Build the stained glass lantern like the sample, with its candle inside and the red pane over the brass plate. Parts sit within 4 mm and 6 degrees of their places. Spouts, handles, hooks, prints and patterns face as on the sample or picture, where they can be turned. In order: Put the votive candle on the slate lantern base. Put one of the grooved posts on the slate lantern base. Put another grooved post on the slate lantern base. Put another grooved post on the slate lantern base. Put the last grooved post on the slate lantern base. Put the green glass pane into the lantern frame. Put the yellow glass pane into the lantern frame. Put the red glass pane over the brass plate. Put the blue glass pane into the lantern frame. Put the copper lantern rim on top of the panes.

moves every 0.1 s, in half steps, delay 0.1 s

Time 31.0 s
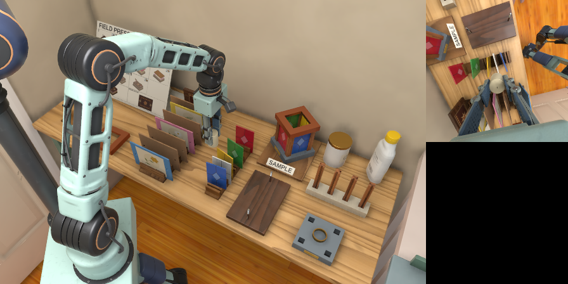C547 R495701441500600500448500415034e443591382

B554473500
B550475500
B542479500
B533484500
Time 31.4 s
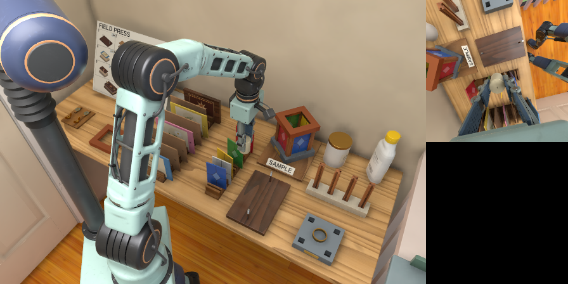C547 R520701433500600500448500415034e468591375

B521490500
B509495500
hold
hold
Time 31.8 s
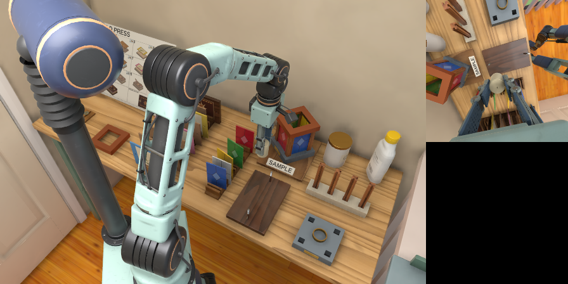C547 R531701430499600500448500415034e480591371

hold
hold
hold
hold
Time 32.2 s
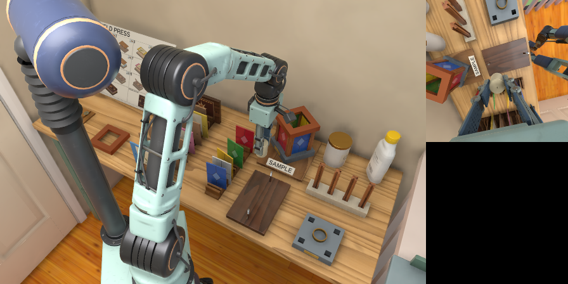C547 R530701430500600500448500415034e479591371

R510506488500494500500
R523512470500486500500
R543516450500476500500
R557518431500468500500
